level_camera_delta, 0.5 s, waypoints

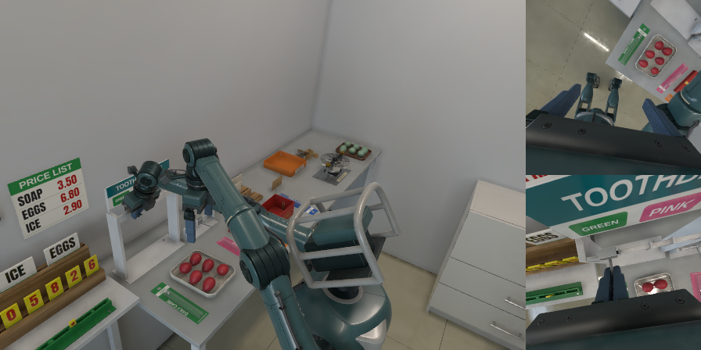R -366 753 993, -35 91 24, 55 -1 84, 3. L -119 604 772, 0 100 0, 23 0 97, 110. Base. Camera 1040, 4 50 87, 100 -8 0

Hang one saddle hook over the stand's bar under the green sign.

R499523501499500500497 L500500500 B500500500
